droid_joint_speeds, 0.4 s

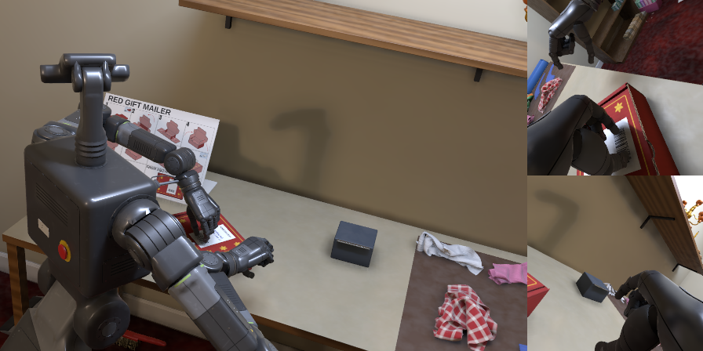R joints 22 53 -65 142 143 76 -100, 391 -164 134, 67 2 -74, 74 2 67, 45, tips 15 6 125, 15 88 125, 7 44 74, -10 40 66, -22 39 59. L joints 77 47 -92 117 83 -46 -26, 375 67 88, 14 0 -99, 1 100 0, 14, tips 15 -26 124, 15 -67 125, 6 -43 74, -10 -40 66, -21 -40 60. Torso joints 321. Base. Camera -578 -1061 1114, 63 61 -48, 73 -67 12

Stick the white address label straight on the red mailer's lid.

[0.00, 0.00, 0.00, 0.00, 0.00, 0.00, 0.00, 0.53, 0.000, 0.000, 0.000, 0.000, 0.000, 0.000, 0.000, 0.000, 0.000, 0.000, 0.000, 0.000, 0.000, 0.000, 0.000, 0.08, 0.01, -0.03, 0.02, 0.05, 0.00, 0.01, 0.83, -0.001, 0.008, 0.000, 0.001, -0.003, -0.001, 0.000, 0.000, 0.000, 0.000, 0.000, 0.000, 0.000, 0.000, 0.000, 0.000, 0.000, 0.000, 0.000]
